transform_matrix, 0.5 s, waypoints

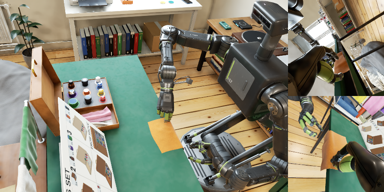R 452 26 794, 0 8 -100, 35 94 8, 0, tips 14 46 123, 24 49 125, 6 51 124, -10 43 56, -22 42 51. L 386 193 735, 86 -50 -12, 50 87 -2, 44, tips 15 -17 125, 24 -77 125, 6 -76 126, -10 -40 66, -21 -39 60. Base. Camera 837 669 1635, -27 -67 -69, -95 30 8
right matrix: -0.938 0.346 -0.001 0.452 0.344 0.935 0.082 0.026 0.029 0.077 -0.997 0.794; gripper: 0.000; thumb: 0.014 0.046 0.123; index: 0.024 0.049 0.125; middle: 0.006 0.051 0.124; ring: -0.010 0.043 0.056; little: -0.022 0.042 0.051
left matrix: -0.116 0.501 0.858 0.386 0.049 0.865 -0.499 0.193 -0.992 -0.016 -0.125 0.735; gripper: 0.044; thumb: 0.015 -0.017 0.125; index: 0.024 -0.077 0.125; middle: 0.006 -0.076 0.126; ring: -0.010 -0.040 0.066; little: -0.021 -0.039 0.060
base: 0.000 0.000 0.000

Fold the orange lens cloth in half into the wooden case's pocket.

right matrix: -0.938 0.346 -0.003 0.451 0.344 0.935 0.082 0.026 0.031 0.076 -0.997 0.793; thumb: 0.017 0.056 0.119; index: 0.021 0.042 0.123; middle: 0.006 0.046 0.122; little: -0.021 0.042 0.052
left matrix: -0.085 0.506 0.858 0.390 0.044 0.862 -0.504 0.193 -0.995 -0.005 -0.095 0.732; thumb: 0.015 -0.018 0.124; middle: 0.007 -0.076 0.125; ring: -0.010 -0.040 0.065
